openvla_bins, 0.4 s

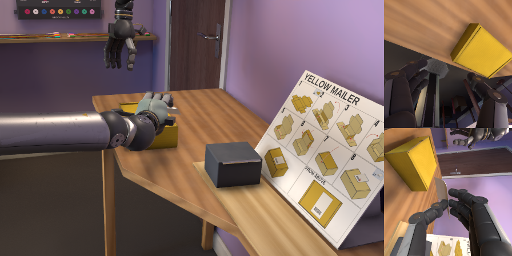R -81 -53 1149, 15 -27 95, 6 -96 -28, 0, tips 0 -8 143, 23 10 146, 0 6 145, -23 9 147. L -236 -213 1472, -7 98 19, 67 19 -72, 80, tips 0 49 145, 23 -48 147, 0 -48 147, -23 -48 147. Base. Camera 1386, 5 -92 -38

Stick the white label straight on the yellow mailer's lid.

107 113 174 126 195 154 0 128 128 128 128 128 128 128 128 128 128 128 128 196 138 103 98 55 110 232 128 139 128 128 117 128 128 117 128 128 117 128 128 128 128
